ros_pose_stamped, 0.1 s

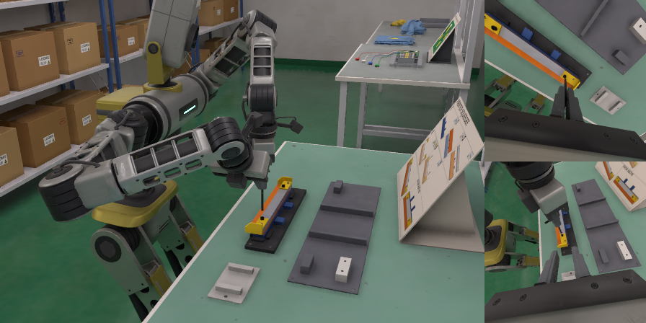R 361 -248 206, 1 71 -71, 100 -2 0, 26. L 346 -119 146, 0 0 -100, 37 -93 0, 5. Base. Camera 652 -1183 650, -29 88 -38, 95 31 -1
right_pose: {position: {x: 0.3609, y: -0.2483, z: 0.2063}, orientation: {x: -0.661, y: -0.646, z: -0.273, w: 0.268}}
right_gripper: {position: 0.0257}
left_pose: {position: {x: 0.3460, y: -0.1191, z: 0.1457}, orientation: {x: 0.982, y: 0.187, z: 0.000, w: 0.002}}
left_gripper: {position: 0.0045}
base: {forward: 0.0000, left: 0.0000, turn_left: 0.000}

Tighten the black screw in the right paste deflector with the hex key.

right_pose: {position: {x: 0.3609, y: -0.2480, z: 0.2064}, orientation: {x: -0.661, y: -0.646, z: -0.273, w: 0.268}}
left_pose: {position: {x: 0.3459, y: -0.1191, z: 0.1417}, orientation: {x: 0.989, y: 0.148, z: 0.003, w: -0.001}}
left_gripper: {position: 0.0000}
base: {forward: -0.0001, left: 0.0000, turn_left: 0.000}
